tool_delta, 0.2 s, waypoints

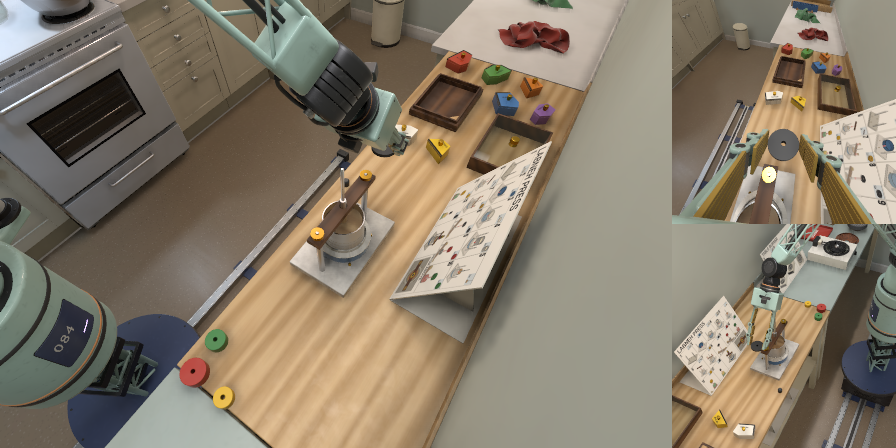R 91 554 595, 31 80 52, 86 -1 -51, 60. Base. Camera 1626, -3 83 56, 100 3 0

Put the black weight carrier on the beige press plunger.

R485493451500498502490 B500500500
